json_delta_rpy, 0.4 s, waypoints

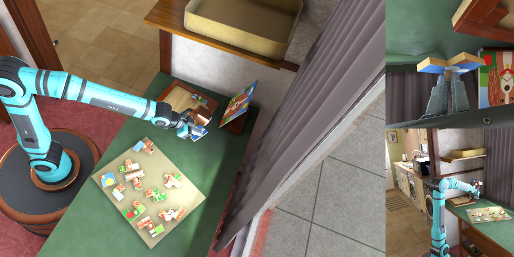R 810 119 95, 75 14 -64, -19 98 -1, 7. Camera 783 -594 1239, 0 54 -84, 99 13 8

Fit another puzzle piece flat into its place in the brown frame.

{"arm": {"position": {"x": 3.4, "y": 128.0, "z": -4.0}, "rotation": {"roll": 0.5, "pitch": 0.1, "yaw": 15.0}, "grip": 0.00}}
